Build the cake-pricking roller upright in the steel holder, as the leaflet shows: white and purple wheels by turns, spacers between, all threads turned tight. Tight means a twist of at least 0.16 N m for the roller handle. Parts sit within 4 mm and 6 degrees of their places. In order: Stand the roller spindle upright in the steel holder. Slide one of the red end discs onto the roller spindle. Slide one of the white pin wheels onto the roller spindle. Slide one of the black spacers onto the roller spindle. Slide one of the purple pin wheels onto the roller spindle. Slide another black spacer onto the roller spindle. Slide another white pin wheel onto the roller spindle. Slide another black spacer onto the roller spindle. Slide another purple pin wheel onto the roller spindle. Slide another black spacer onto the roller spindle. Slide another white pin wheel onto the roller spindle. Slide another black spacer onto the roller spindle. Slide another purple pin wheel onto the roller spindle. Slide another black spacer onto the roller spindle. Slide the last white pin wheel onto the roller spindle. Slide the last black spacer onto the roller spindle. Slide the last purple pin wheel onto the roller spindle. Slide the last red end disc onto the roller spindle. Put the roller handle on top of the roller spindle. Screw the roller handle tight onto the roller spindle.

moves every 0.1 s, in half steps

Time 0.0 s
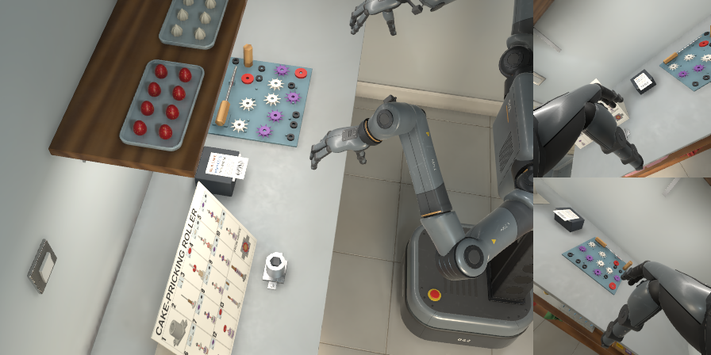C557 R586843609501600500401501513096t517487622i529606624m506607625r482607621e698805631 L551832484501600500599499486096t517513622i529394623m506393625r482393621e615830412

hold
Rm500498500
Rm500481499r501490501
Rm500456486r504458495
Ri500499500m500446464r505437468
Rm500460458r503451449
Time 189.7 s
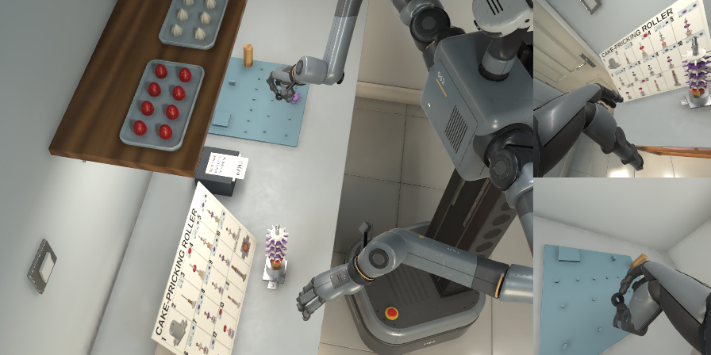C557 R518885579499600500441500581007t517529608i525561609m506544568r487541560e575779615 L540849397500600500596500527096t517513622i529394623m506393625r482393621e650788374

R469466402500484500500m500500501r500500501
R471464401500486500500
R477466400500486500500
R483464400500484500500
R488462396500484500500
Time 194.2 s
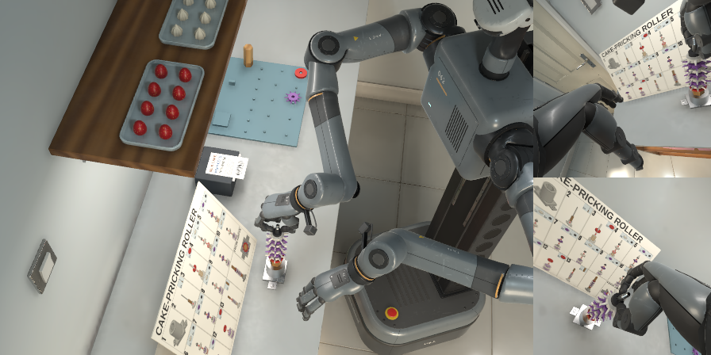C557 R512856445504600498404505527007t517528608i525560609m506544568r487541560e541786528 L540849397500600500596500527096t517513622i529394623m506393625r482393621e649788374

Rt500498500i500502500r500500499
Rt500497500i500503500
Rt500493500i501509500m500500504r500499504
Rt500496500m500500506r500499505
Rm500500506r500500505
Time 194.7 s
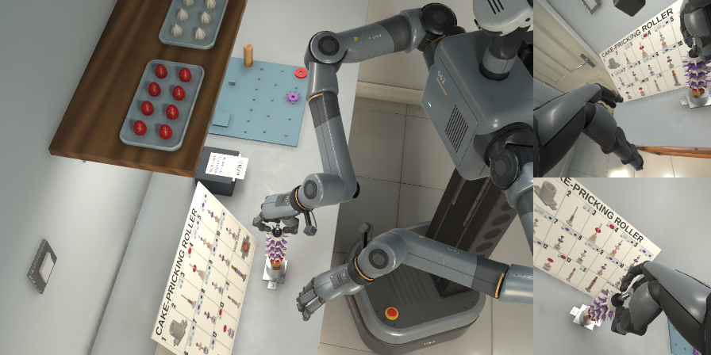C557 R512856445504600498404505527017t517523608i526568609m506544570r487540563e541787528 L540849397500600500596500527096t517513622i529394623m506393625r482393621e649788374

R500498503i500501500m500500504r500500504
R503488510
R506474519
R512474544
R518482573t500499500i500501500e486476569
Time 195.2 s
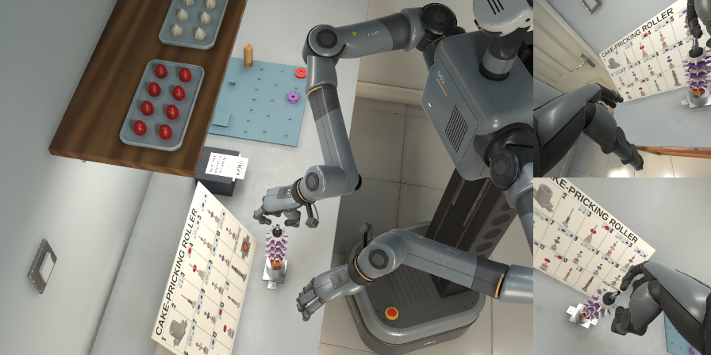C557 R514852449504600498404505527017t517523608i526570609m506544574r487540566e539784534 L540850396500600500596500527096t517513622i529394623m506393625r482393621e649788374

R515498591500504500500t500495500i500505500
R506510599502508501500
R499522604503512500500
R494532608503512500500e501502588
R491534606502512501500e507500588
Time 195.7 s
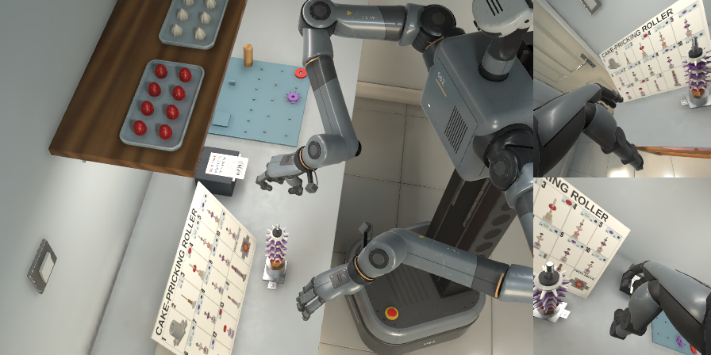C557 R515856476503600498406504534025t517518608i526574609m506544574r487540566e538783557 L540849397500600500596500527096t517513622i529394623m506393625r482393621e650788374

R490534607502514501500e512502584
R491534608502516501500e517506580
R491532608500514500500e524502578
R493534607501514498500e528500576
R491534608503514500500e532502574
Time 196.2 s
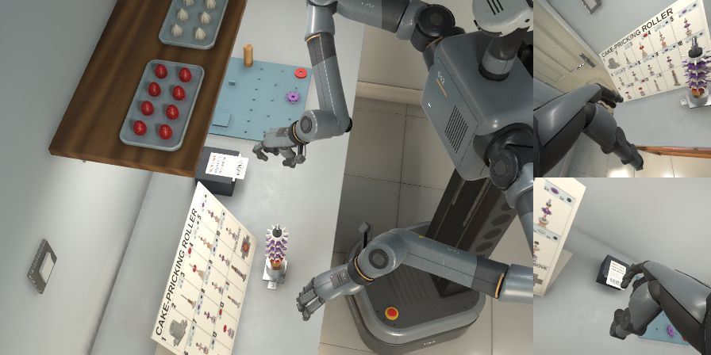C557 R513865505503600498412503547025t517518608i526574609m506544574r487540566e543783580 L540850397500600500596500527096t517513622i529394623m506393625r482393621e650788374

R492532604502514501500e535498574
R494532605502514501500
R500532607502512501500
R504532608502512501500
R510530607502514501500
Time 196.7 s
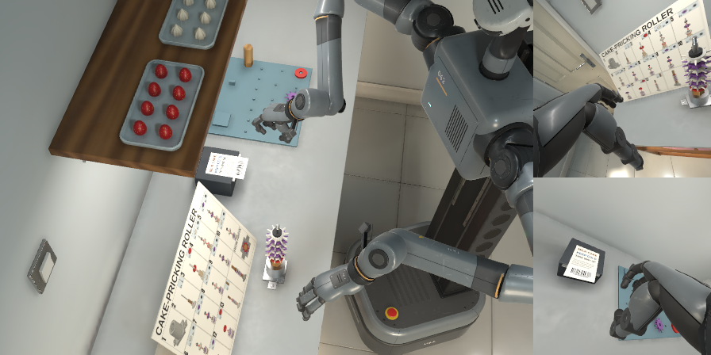C557 R512873534502600499418502557025t517518608i526574609m506544574r487540566e555783598 L540849397500600500596500527096t517513622i529394623m506393625r482393621e649788374

R514530608502514501500e554486555
R519530604502512501500
R522530604502512501500
R529530604500512500500
R533528602499512502500
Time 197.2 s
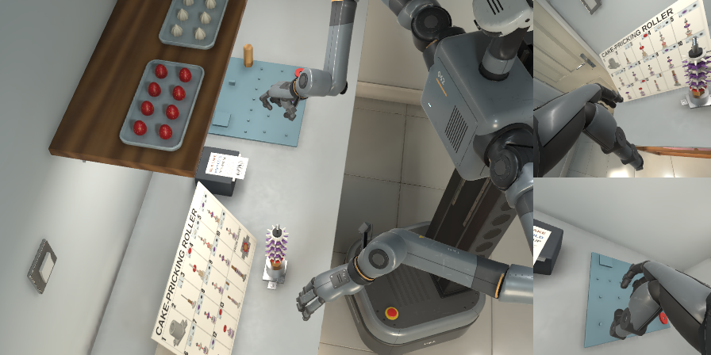C557 R517882563501600499425501566025t517518608i526574609m506544574r487540566e570780612 L540849397500600500596500527096t517513622i529394623m506393625r482393621e650788374

R536528602500512503500
R538528603502512501500
R539528601502512501500
R539528601502512501500
R533540587500510500500
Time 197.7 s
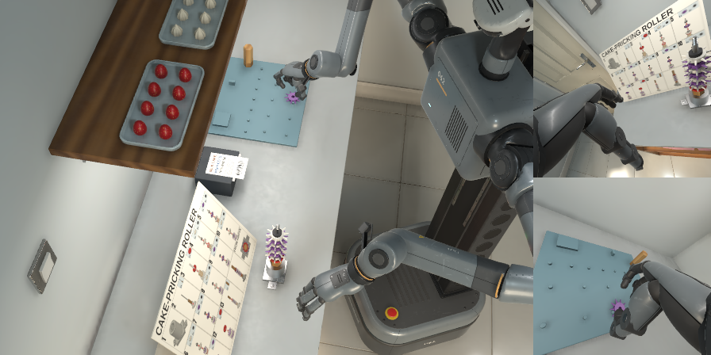C557 R528889591500600500433500574025t517518608i526574609m506544574r487540566e585775619 L540849397500600500596500527096t517513622i529394623m506393625r482393621e649788374

R524552565500508500500
R514556538
R505548514
R500530500
hold
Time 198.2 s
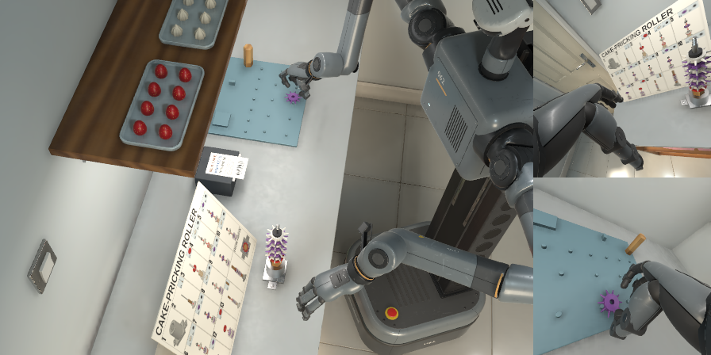C557 R531902600500600500436500577025t517518608i526574609m506544574r487540566e583780619 L540849397500600500596500527096t517513622i529394623m506393625r482393621e649788374

R500500500
hold
hold
R497512500e486502495
R496526502500498500500
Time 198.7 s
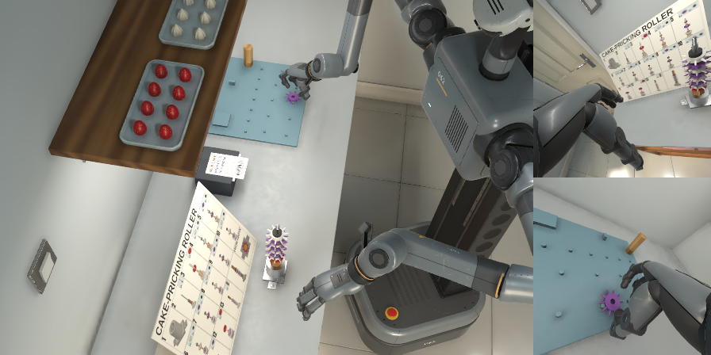C557 R531903600500600500436500577025t517518608i526574609m506544574r487540566e582780618 L540849397500600500596500527096t517513622i529394623m506393625r482393621e649788374

R496530502
R500528503t500502500i500498500
R500518500t500506500i499495500
R501508498i499495500
R500502500i499495500
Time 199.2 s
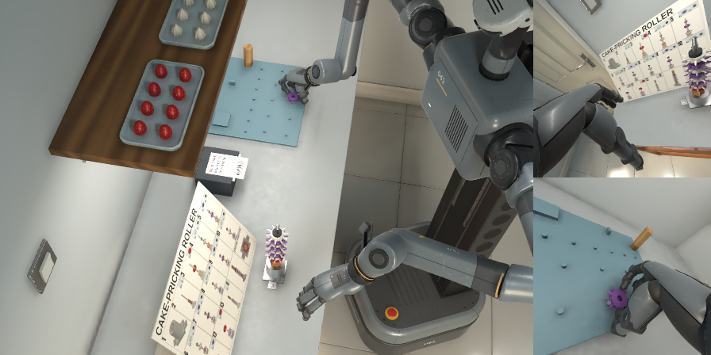C557 R531908600500600500435500576019t517522608i526570609m506544574r487540566e578784617 L540849397500600500596500527096t517513622i529394623m506393625r482393621e649788374

Ri499495500
Rt500501500i500497500
Rt500502500i500500499
Rt500500499i500498499
Rt501502499i500496499m500500497r500500497
hold
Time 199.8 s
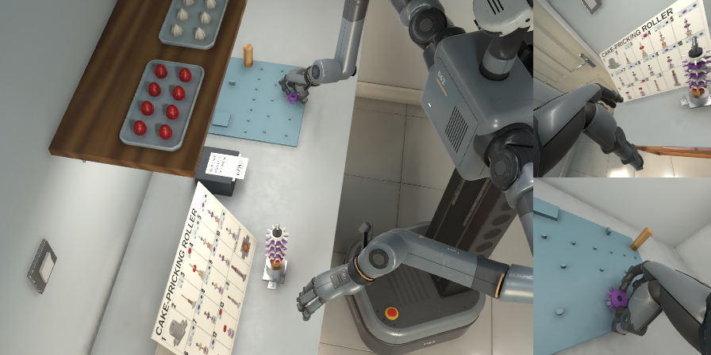C557 R531908600500600500435500576016t517523608i526567609m506544573r487540565e578784617 L540849397500600500596500527096t517513622i529394623m506393625r482393621e649788374

Ri500495499m500500497r500500497
Rt500503499m500500497r500500497
R500494500m500500497r500500497
R500482500m500500497r500500497
R498460499
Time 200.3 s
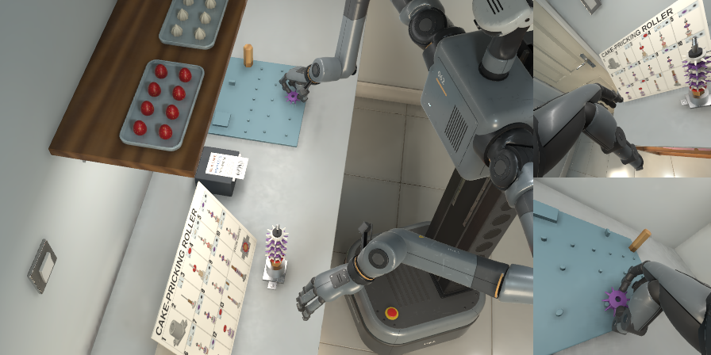C557 R531906600500600500435500576015t517524608i526566609m506544568r487540560e579783617 L540849397500600500596500527096t517513622i529394623m506393625r482393621e649788374

R499444494t501502499i500497499m500500497r500501498
R489440472500496500500m500500499r500501500
R471442441500490500500m500500501
R461452421501486498500r500500501
R456462412501486498500r500500501
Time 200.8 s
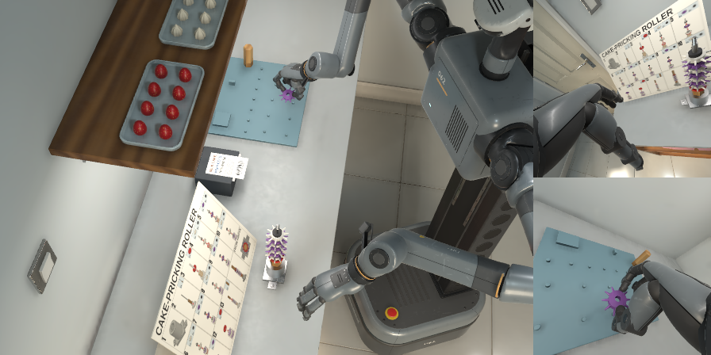C557 R525891587500600500429500571014t517524608i526567609m506544568r487541560e582777618 L540849397500600500596500527096t517513622i529394623m506393625r482393621e649788374

R455466407500486500500
R455464407500486500500
R458464409500486500500
R459464407500484500500
R463464405500484500500
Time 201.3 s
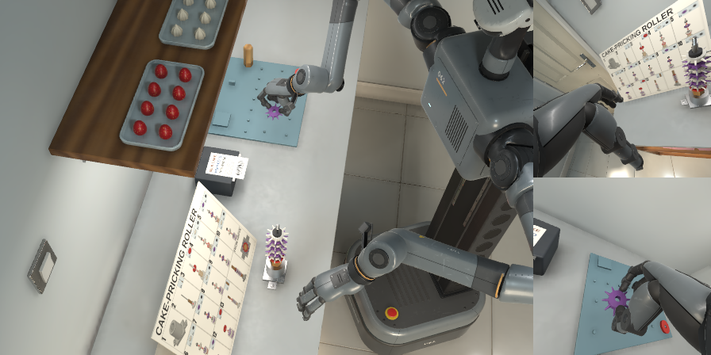C557 R513882562500600500420500560014t517524608i526567609m506544568r487541560e571781612 L540849397500600500596500527096t517513622i529394623m506393625r482393621e649788374

R467464403499484502500e449504462
R473464405499484502500
R477460403500484500500
R486460402500484500500
R491458401500482500500
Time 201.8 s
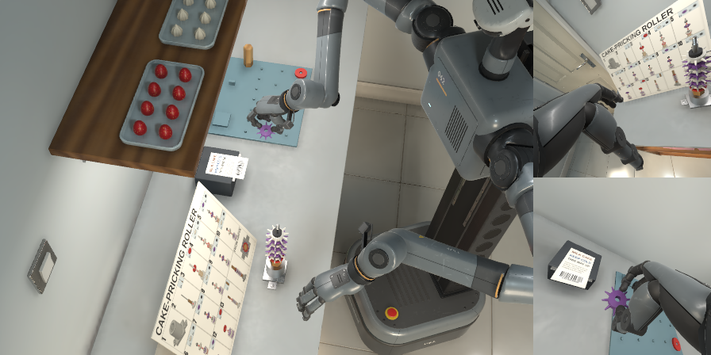C557 R507871535499600500412500548014t517524608i526567609m506544568r487541560e558782602 L540849397500600500596500527096t517513622i529394623m506393625r482393621e649788374

R497458400500482500500
R501458401500482500500e459492447
R506458402500482500500e462490444
R510456400500482500500e465494444
R511458401498482499500e467492443
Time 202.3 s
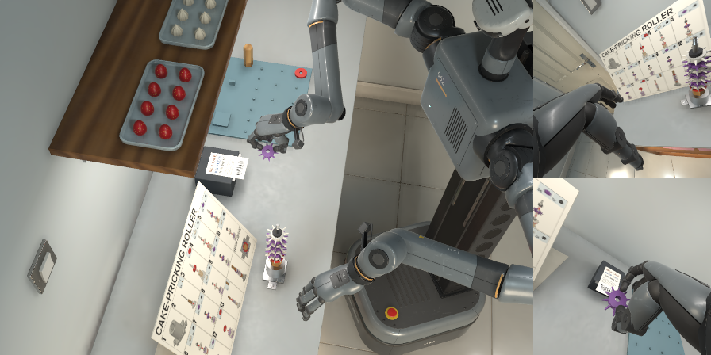C557 R508860508500600500405500532014t517525608i526567609m506544568r487541560e547781587 L540849397500600500596500527096t517513622i529394623m506393625r482393621e650788374

R511458401498482499500e469488437
R513458402499482502500e473486432
R512458404500482500500
R510456403500482500500
R512458404500482500500
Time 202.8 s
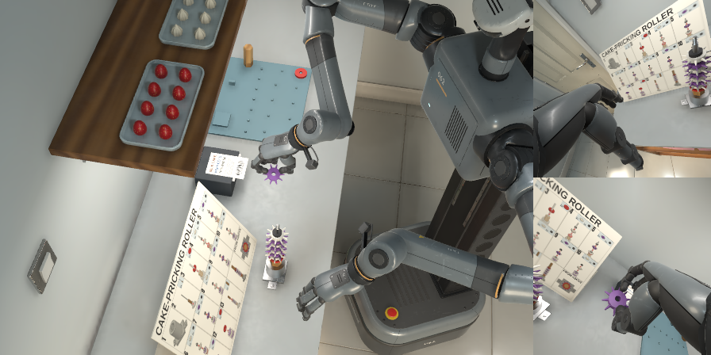C557 R511849482500600500401500516014t517525608i526567609m506544568r487541560e540778569 L540849397500600500596500527096t517513622i529394623m506393625r482393621e649788374

R513458402499482502500
R512460404497482500500e492484427
R508470416498486499500
R504482428500492500500
R501492441
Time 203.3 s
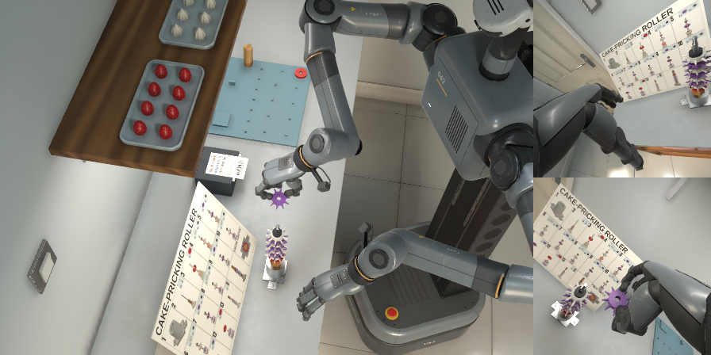C557 R513841459500600500400500504014t517525608i526567609m506544568r487541560e538776550 L540849397500600500596500527096t517513622i529394623m506393625r482393621e649788374

R499498454
R500500473
hold
R500500500
hold
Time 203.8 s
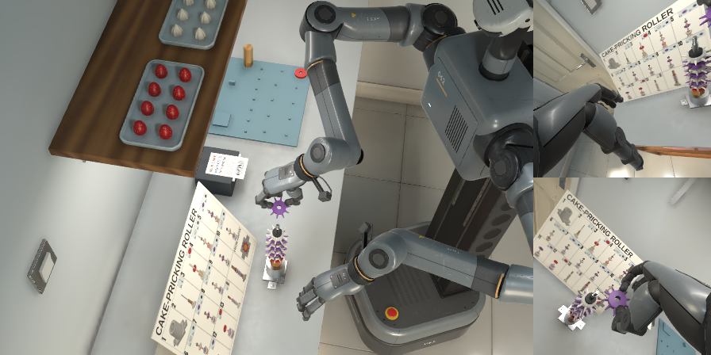C557 R513841454500600500400500504014t517525608i526567609m506544568r487541560e538777544 L540849397500600500596500527096t517513622i529394623m506393625r482393621e649788374

R499500504
R500500517
R500502537
R498512563500506500500e499494554
R494524585500512500500
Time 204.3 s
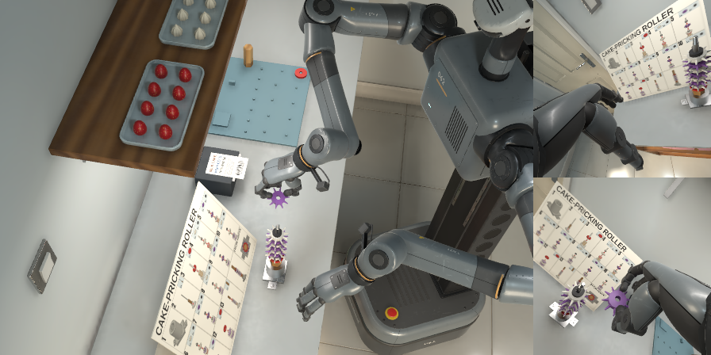C557 R512843464499600500400499507014t517525608i526567609m506544568r487541560e538777551 L540850397500600500596500527096t517513622i529394623m506393625r482393621e650788374

R491532596500514500500
R489538602500516500500
R489542602500518500500e513510577
R490542600501520498500e516508572
R490540600501520498500e520506570
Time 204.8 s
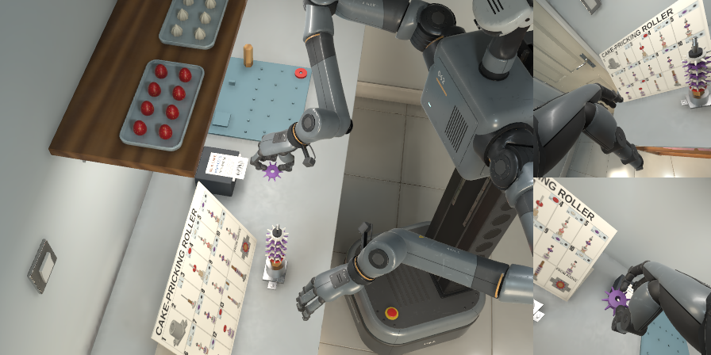C557 R510853491500600499403500523014t517525608i526567609m506544568r487541560e541779572 L540849397500600500596500527096t517513622i529394623m506393625r482393621e649788374

R489540602500518500500e526508569
R487540600500518500500e528504566
R489540602503518500500
R489540602503518500500
R492540601500518500500
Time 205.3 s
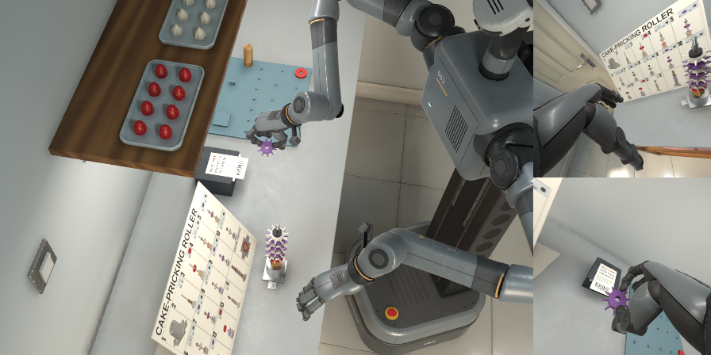C557 R507864519500600500408500539014t517525608i526567609m506544568r487541560e549781590 L540849397500600500596500527096t517513622i529394623m506393625r482393621e649788374

R497538600500518500500
R503540602500518500500e542498551
R508538603502518501500
R512536601502518501500
R520538600500516500500
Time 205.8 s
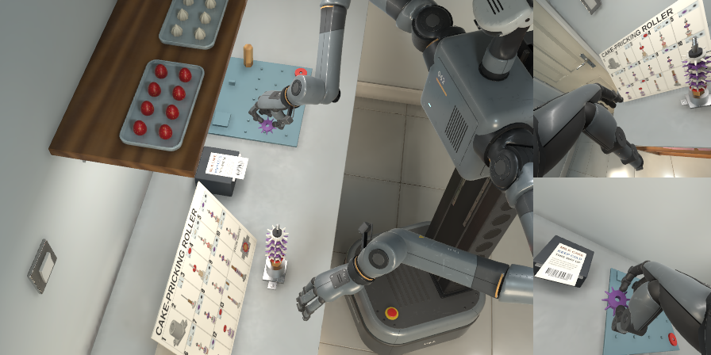C557 R509875546500600500416500554014t517525608i526567609m506544568r487541560e561781604 L540849397500600500596500527096t517513622i529394623m506393625r482393621e649788374

R526536599500516500500
R531534598500516500500
R538534596500516500500
R541534595500516500500
R544534595500514500500
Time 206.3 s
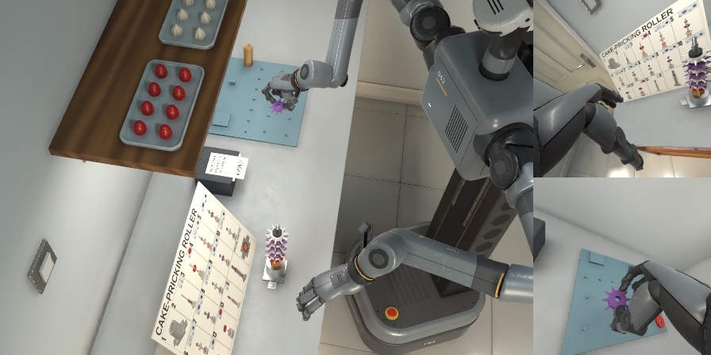C557 R518884573500600500425500566014t517525608i526567609m506544568r487541560e575779615 L540849397500600500596500527096t517513622i529394623m506393625r482393621e649788374

R545532593500514500500
R545532593500514500500
R545532591500514500500
R541534585500514500500
R531542563500510500500
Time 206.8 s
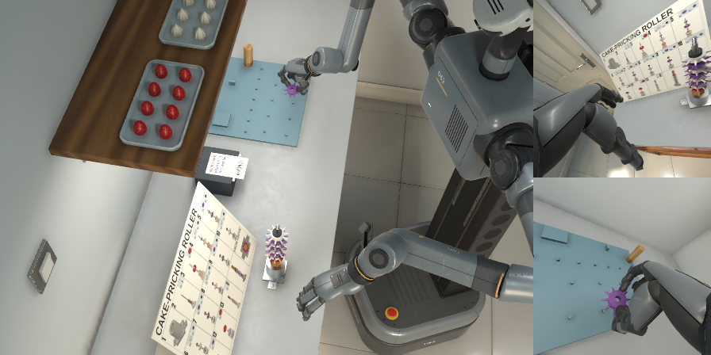C557 R530893597500600500434500575014t517525608i526567609m506544568r487541560e587776619 L540849397500600500596500527096t517513622i529394623m506393625r482393621e649788374

R518552536500506500500
R508552516
R501544506e470526490
R498532499
R498522499t500501500m500500501
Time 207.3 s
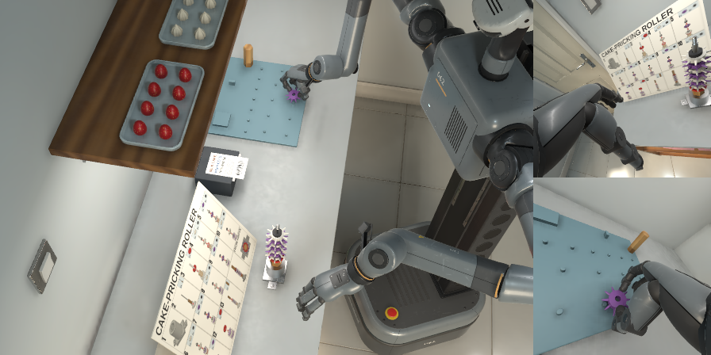C557 R532905600500600499435500576014t517524608i526567609m506544568r487541560e581781618 L540849397500600500596500527096t517513622i529394623m506393625r482393621e650788374

R503514500t500501500i500499500
Rt500499500i500501500m500500499
Ri500502500m500500499
Rt500498500i500503500
Rt500493500i501508500m500500504r500499503
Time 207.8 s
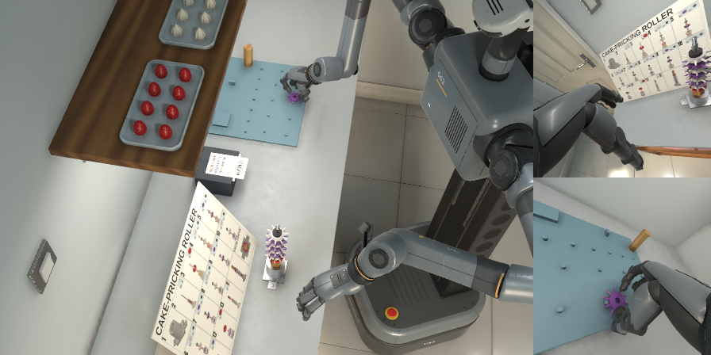C557 R532906600500600500435500576017t517523608i526569609m506544568r487541561e580783618 L540849397500600500596500527096t517513622i529394623m506393625r482393621e650788374

Rt500494500m500500505r500499504
Rt500497500i500504500m500500505r500499505
Rm500500503r500500503
Rm500500502r500500502
hold
Rm500500501
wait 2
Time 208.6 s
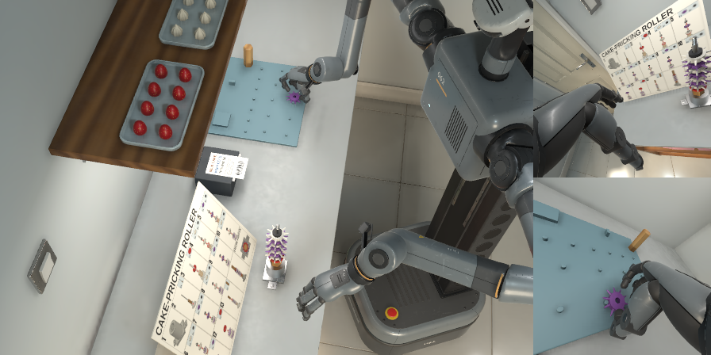C557 R532906600500600500435500576025t517518608i526575609m506544575r487540566e580782618 L540849397500600500596500527096t517513622i529394623m506393625r482393621e650788374

R499488502
R500472500
R500464500
R502466501
R500478500
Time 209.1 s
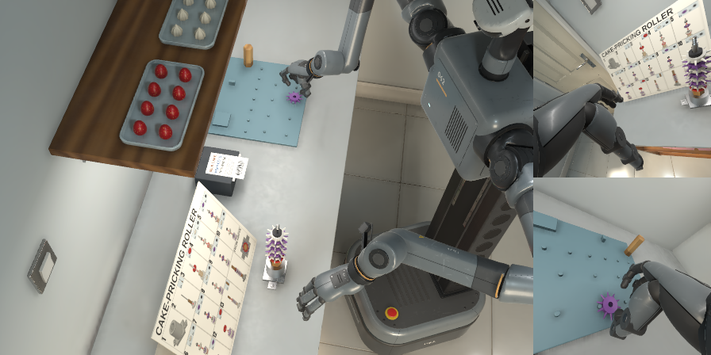C557 R532899600500600500435500576025t517518608i526575609m506544575r487540566e584778619 L540849397500600500596500527096t517513622i529394623m506393625r482393621e650788374

hold
hold
hold
R500512500
R498522499
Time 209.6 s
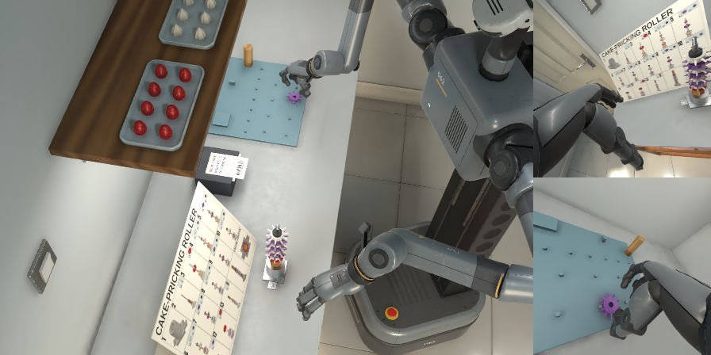C557 R532900600500600500435500576025t517518608i526575609m506544575r487540566e584778619 L540849397500600500596500527096t517513622i529394623m506393625r482393621e649788374

R498516499
hold
hold
R502500501
hold
hold
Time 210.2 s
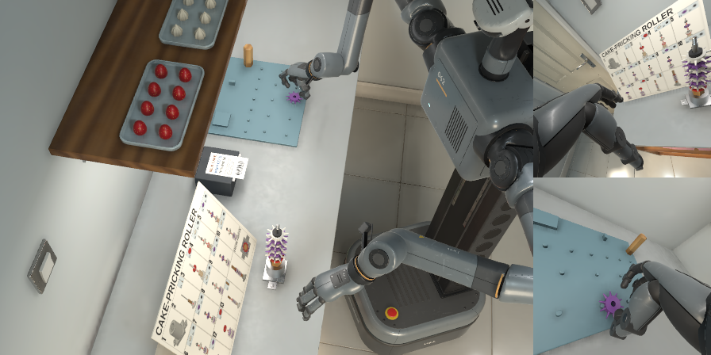C557 R532901600500600500435500576025t517518608i526575609m506544575r487540566e583780619 L540849397500600500596500527096t517513622i529394623m506393625r482393621e650788374

R500504500500506500500
R503508500500512500500
R503512500500520500500
R504516501500524500500
R504518501500524500500
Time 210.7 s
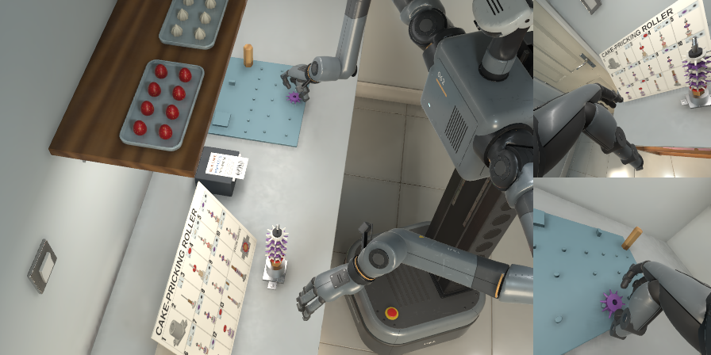C557 R532904600500600500446500584025t517518608i526575609m506544575r487540566e580782618 L540849397500600500596500527096t517513622i529394623m506393625r482393621e650788374

R503518500500520500500
R500518500500512500500
R500518500500506500500t501503500i500497500
R501514498t500505500i499495500
R500506500i499495500
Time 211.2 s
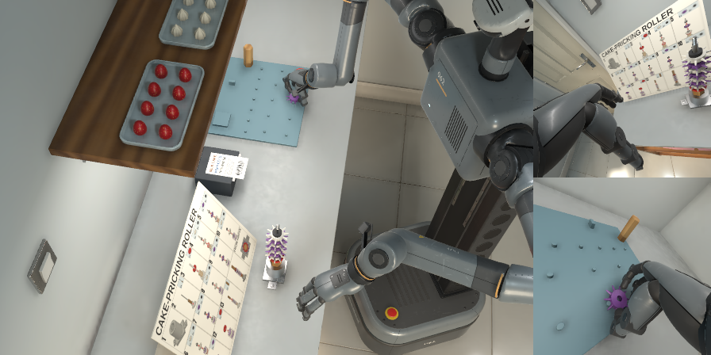C557 R532908600499600500455500589021t517520608i526572609m506544575r487540566e576786616 L540849397500600500596500527096t517513622i529394623m506393625r482393621e650788374

Ri500495500
Rt500502500i499495500
Rt500502500i499495500
Rt500499500i500499500
Rt501501499i500498499m500500499r500500499
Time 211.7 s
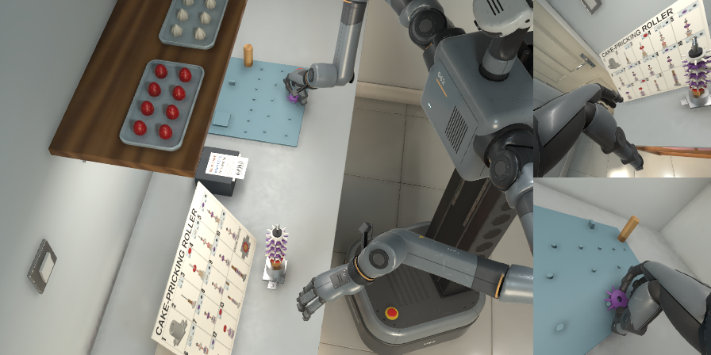C557 R532908600499600500455500589016t517523608i526567609m506544575r487540566e576786616 L540849397500600500596500527096t517513622i529394623m506393625r482393621e650788374

Rt501502499i500497498m500500497r500500497
R503504500i500497499
Rt501503500i500496499m500500497r500500497
R502502501m500500497r500500497
R502494501
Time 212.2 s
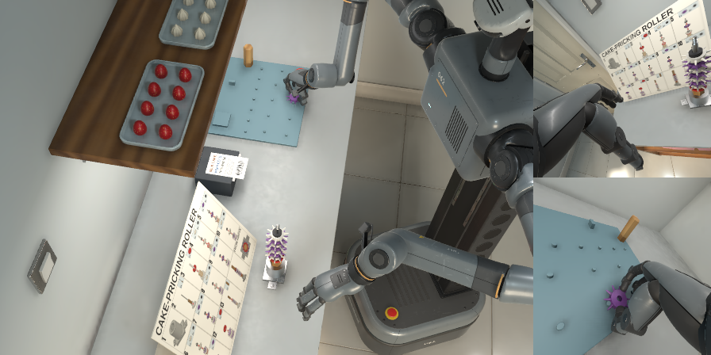C557 R532908600499600500455500589016t518523608i526567609m506544571r487540562e576786616 L540849397500600500596500527096t517513622i529394623m506393625r482393621e650788374

R500480500t500502499m500500497r500500497
R498458499
R498442493500498500500t500503499i500496499m500500497r500501498
R486438465501492498500t500502499i500497499r500502499
R473444435501486498500m500501500r500501501
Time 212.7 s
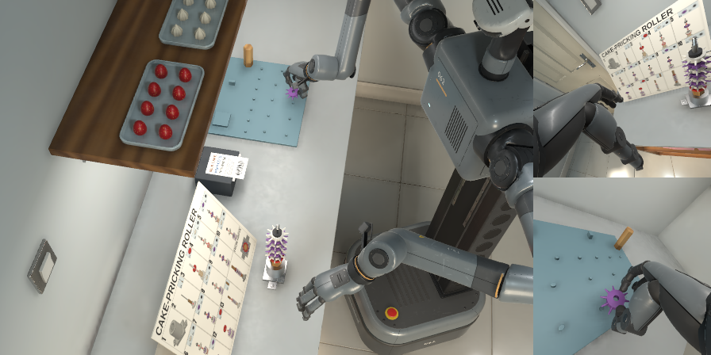C557 R531897597500600500453500588014t517525608i526566609m506544567r487541559e581780618 L540849397499600500596500527096t517513622i529394623m506393625r482393621e649788374

R462454417500484500500i500497499m500500501e476494489
R457464411500482500500
R457466408500482500500m500500501
R459466407500482500500
R461464406500480500500
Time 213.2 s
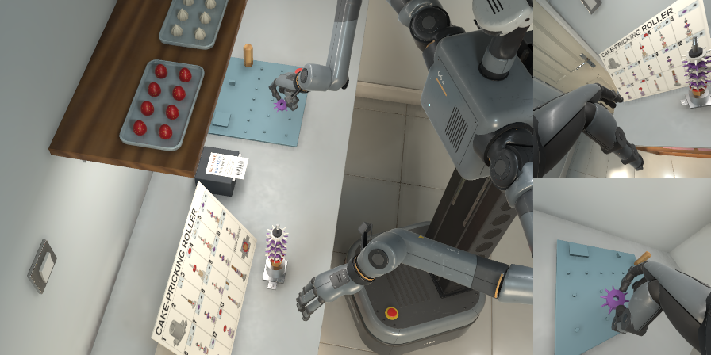C557 R520886573500600500439500579014t517525608i526566609m506544568r487541560e572781613 L540850397500600500596500527096t517513622i529394623m506393625r482393621e649788374

R462464407500480500500
R465464406500480500500i500496499e454504465
R469464404500480500500m500500499e451502459
R473462402500480500500e452500457
R480460403500478500500r500500499
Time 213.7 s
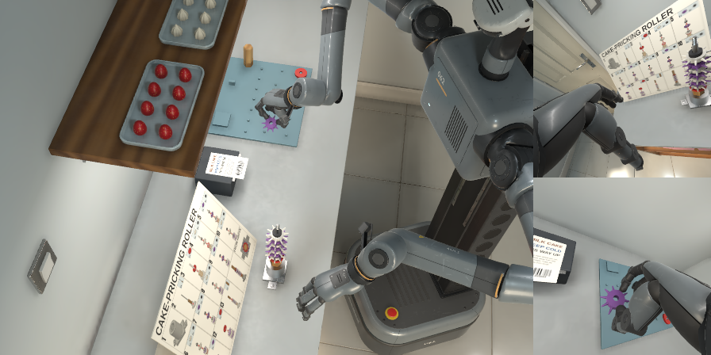C557 R511877547500600500425500566014t517525608i526566609m506544567r487541560e559782603 L540849397500600500596500527096t517513622i529394623m506393625r482393621e649788374

R487460403499478502500t500502499
R490460403499478502500
R496458402498478499500
R499456402500478500500m500500499e464492448
R503458402500478500500e465488444
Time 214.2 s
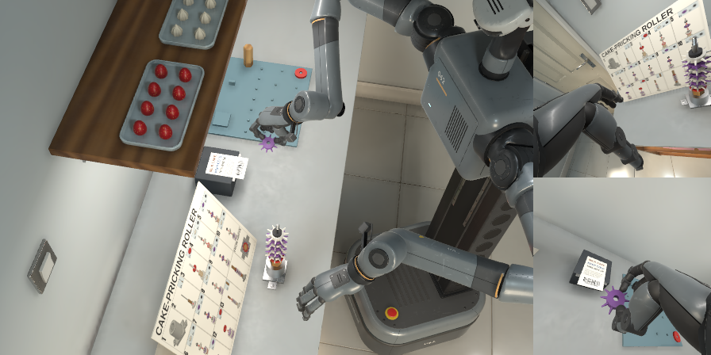C557 R509865521500600500413500549014t517525608i526566610m506544567r487541559e549782591 L540849397500600500596500527096t517513622i529394623m506393625r482393621e649788374

R506458402500476500500e469490442
R509458402500476500500e471490438
R510458403498476499500e475490436
R509456402498476499500e478486436
R509458404500478500500
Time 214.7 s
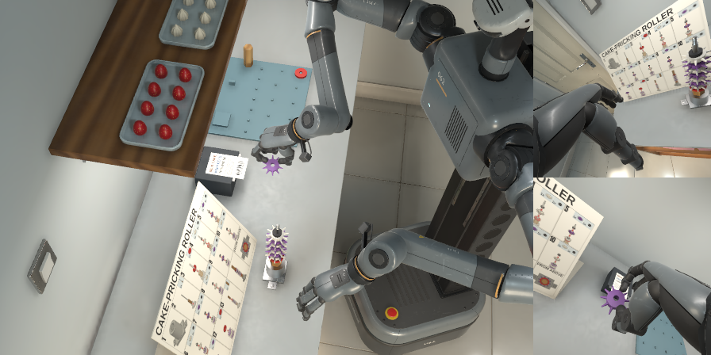C557 R511854494500600500404500529014t517525608i526566610m506544566r487541559e542779574 L540849397500600500596500527096t517513622i529394623m506393625r482393621e649788374

R507456403499478502500
R509456402499476502500
R509460404498476499500e490488433
R507460408498478499500e494484431
R505472419500484500500
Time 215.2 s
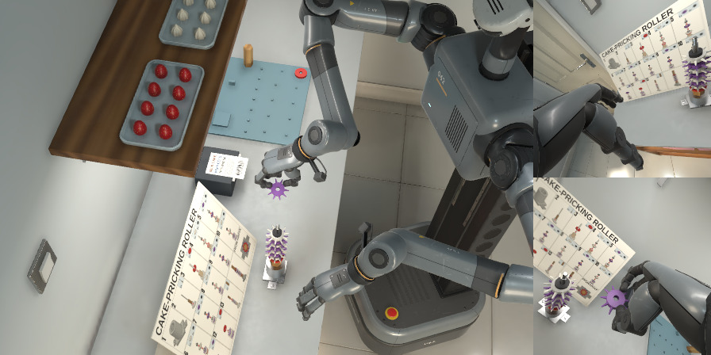C557 R513843468500600500400500508014t517525608i526566610m506544566r487541559e538776556 L540849397500600500596500527096t517513622i529394623m506393625r482393621e649788374

R504484431499492502500i500495498m500500499r500501499
R499494444497496500500
R498500459
R500502477
hold
